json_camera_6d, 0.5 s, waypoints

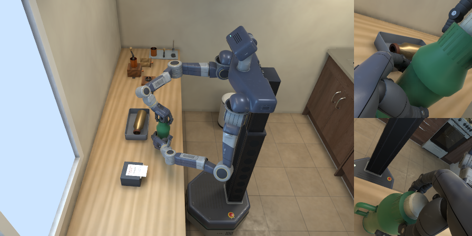R -82 19 1639, -3 74 67, 97 19 -16, 56, tips 15 9 124, 24 80 125, 6 81 125, -10 41 66, -21 39 59. L -87 109 1712, 27 -35 90, 96 22 -20, 71, tips 15 -6 125, 24 -92 125, 6 -92 125, -10 -42 57, -22 -41 52. Base. Camera 1346, 3 -74 -67
{"right": {"position": [-0.082, 0.019, 1.639], "rotation": [0.243, -0.648, 0.722, 0.969, 0.186, -0.160], "gripper": 0.056, "thumb": [0.015, 0.009, 0.124], "index": [0.024, 0.080, 0.125], "middle": [0.006, 0.081, 0.125], "ring": [-0.010, 0.041, 0.066], "little": [-0.021, 0.039, 0.059]}, "left": {"position": [-0.087, 0.109, 1.712], "rotation": [0.128, -0.911, -0.392, 0.955, 0.219, -0.197], "gripper": 0.071, "thumb": [0.015, -0.006, 0.125], "index": [0.024, -0.092, 0.125], "middle": [0.006, -0.092, 0.125], "ring": [-0.010, -0.042, 0.057], "little": [-0.022, -0.041, 0.052]}, "base": [0.000, 0.000, 0.000]}

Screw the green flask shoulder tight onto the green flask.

{"right": {"position": [-0.081, 0.019, 1.639], "rotation": [0.302, -0.636, 0.710, 0.953, 0.222, -0.206], "gripper": 0.037, "thumb": [0.017, 0.035, 0.120], "index": [0.023, 0.067, 0.123], "middle": [0.006, 0.068, 0.123], "ring": [-0.010, 0.041, 0.063], "little": [-0.021, 0.040, 0.057]}, "left": {"position": [-0.087, 0.109, 1.712], "rotation": [0.129, -0.911, -0.392, 0.955, 0.220, -0.197], "gripper": 0.056, "thumb": [0.018, -0.049, 0.116], "index": [0.023, -0.071, 0.125], "middle": [0.006, -0.071, 0.122], "ring": [-0.011, -0.042, 0.056], "little": [-0.021, -0.041, 0.052]}, "base": [0.000, 0.000, 0.000]}
